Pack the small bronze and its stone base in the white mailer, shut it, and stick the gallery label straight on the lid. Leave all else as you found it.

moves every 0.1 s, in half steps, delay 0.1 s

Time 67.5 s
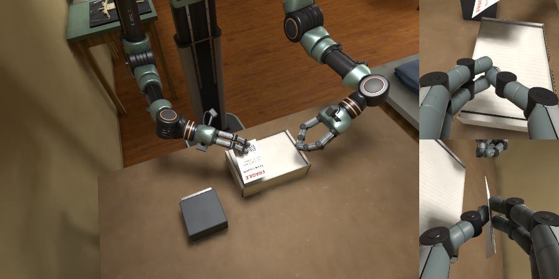C554 R511644346593527477515411456000t500495646i512507646m488509646e423623432 L552651350422553466460500592000t500504645i512495646m488495646e565608441

R567520542
R550524534
R530520521500502500500
R513512511
R503506504
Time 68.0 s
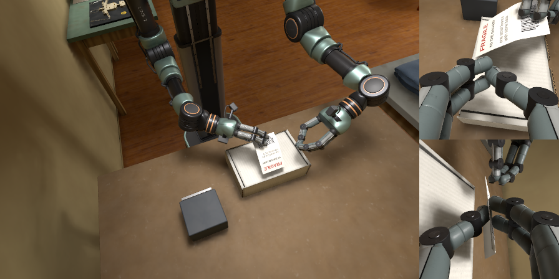C554 R524649355593527476514412455000t500495646i512507646m488509646e439623441 L552651350422553466460500592000t500504645i512495646m488495646e565608441

hold
hold
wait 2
R497498501
R496498500
hold
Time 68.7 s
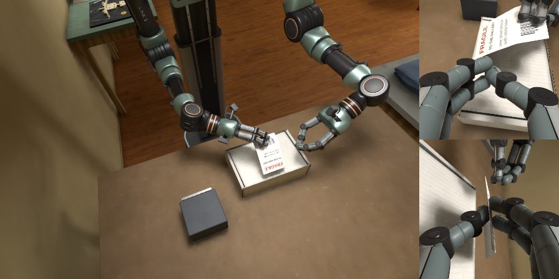C554 R524650355593528476515412455000t500495646i512507646m488509646e439623442 L552651350422553466460500592000t500504645i512495646m488495646e565608441

hold
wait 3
Ri500496499
hold
hold
hold
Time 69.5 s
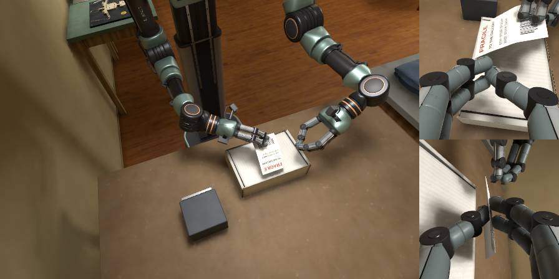C554 R524650354593528476515412455000t500495646i512507646m488509646e439623442 L552651350422553466460500592000t500504645i512495646m488495646e565608441

hold
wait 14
R500500504501500498500
R500504509
R502514514501502494500
R502522519502504492500
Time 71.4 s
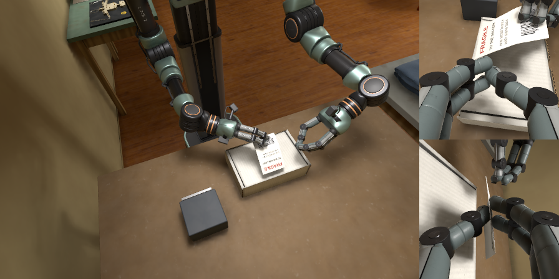C554 R524650355593527476514412455000t500495646i512507647m488509646e439623442 L552651350422553466460500592000t500504645i512495646m488495646e565608441

R502528519507504495500
R500530513513502500500 L496498500
R497528512522500506500 L482504496
R495526511530500510500 L468510489
R496522509537500511500 L448520483
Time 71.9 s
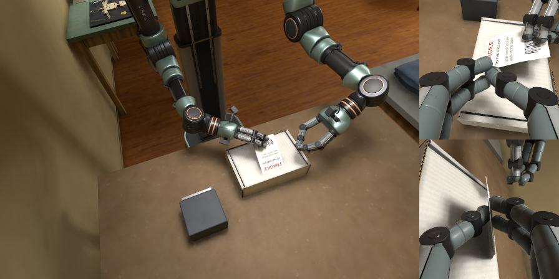C554 R525658359593527476511416447000t500495646i512507647m488509646e439623444 L551651349422553466460500592000t500504645i512495646m488495646e564608441

R498524508539500512500 L435526477
R499522502539500512500 L431534477500502500500
R498518499539500512500t500506497i500496498m500497499 L437540478
R500512496532500511500t500502499i500499500m500499500 L454544484
R502508496527500509500t500499500i500501500m500501500 L470544492
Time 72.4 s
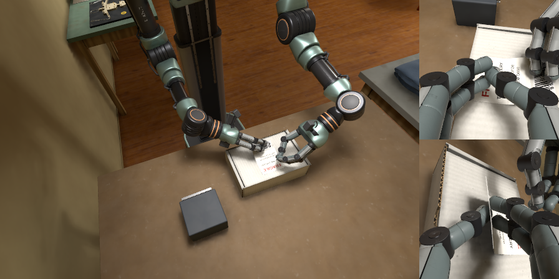C554 R524664360589543488519440422000t500495646i512507647m488509646e441623439 L536659343422553467461500592000t500504645i512495646m488495646e556606435

R501502498517500506500t500498500i500502500m500502500 L487532498
R500500500510500503500t500497500i500504500m500504500 L495520502
Rt500496500i500505500m500505500 L498512504
R500496500t500484499i500512500m500512500
R501494498t500478498i500514500m500515500
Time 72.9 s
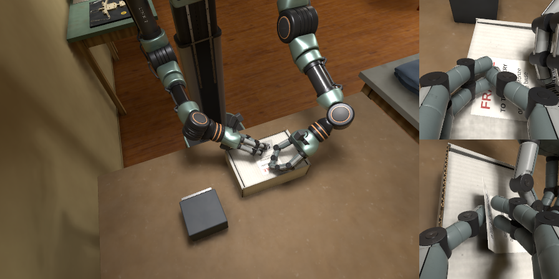C554 R524666359587549495521453415003t500491646i512511647m488513646e442623434 L533666341421552467461501592000t500504645i512495646m488497645e556602430

R502492496t500479498m500510500
R501490498t500484498m500504500 Lt500497499
R500490500t500488499
R499492502t500492500 Lt500498499
R498492504t500495501 Lm500498501
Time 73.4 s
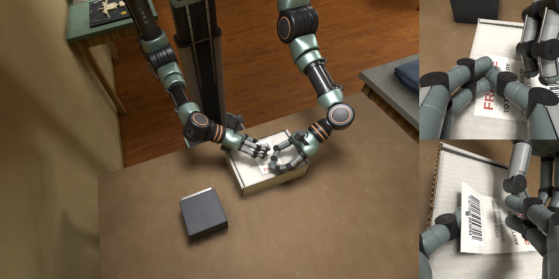C554 R525665357587549494521452415038t500470644i512524647m488525646e442623433 L533666341421552467461501592000t500505645i512495646m488498644e556602430

Rt500498501
R497494510t500499501 Lm500498501
R496496513t500501501
R496496518t500501501 Lt500498499
R495494520t500501501
